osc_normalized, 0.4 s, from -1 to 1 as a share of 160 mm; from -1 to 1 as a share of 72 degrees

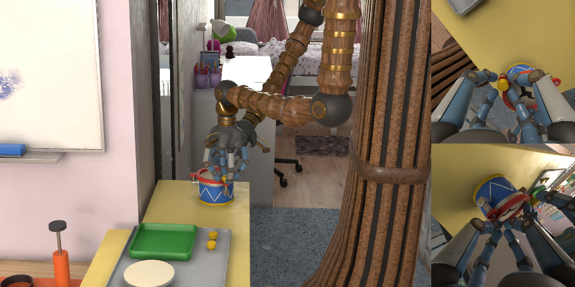R 418 -139 120, 48 68 -56, 33 45 83, 11, tips 0 -15 179, 16 0 178, 0 15 179, -16 0 178. L 384 -19 114, 0 0 -100, 95 31 0, 37, tips 0 28 179, 29 0 179, 0 -29 179, -29 0 179. Camera 209 1738 829, 11 -94 -32, -99 -12 0

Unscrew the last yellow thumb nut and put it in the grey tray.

[0.000, 0.000, 0.000, 0.000, 0.000, 0.000, 0.83, 0.000, 0.000, 0.000, 0.000, 0.000, 0.000, 0.000, 0.000, 0.000, 0.000, 0.000, 0.000, 0.000, 0.000, 0.000, 0.001, -0.005, -0.277, 0.77, 0.000, -0.026, -0.006, -0.044, -0.001, -0.015, 0.000, 0.042, -0.016, 0.039, 0.000, -0.014]
